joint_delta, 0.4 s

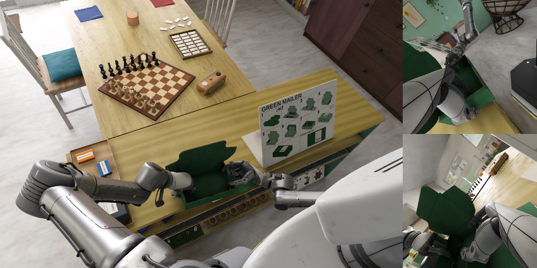R joints 1 38 -57 89 30 28 87, 449 -112 812, 10 99 -3, 99 -10 -8, 31, tips 13 17 134, 18 82 136, 6 47 78, -11 44 70. L joints 68 41 -124 94 -8 6 61, 458 81 789, 0 0 -100, 10 99 0, 13, tips 16 -31 133, 16 -74 135, 7 -47 76, -11 -44 67. Torso joints 845. Base. Camera 90 241 1779, 50 -29 -82, -43 -90 6

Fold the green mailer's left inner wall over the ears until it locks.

R503498495489500507500504t500499500i498505500m500500499r500500500 L499503499500500503498494t500497500i501506499m500500500r500500500 B500500500
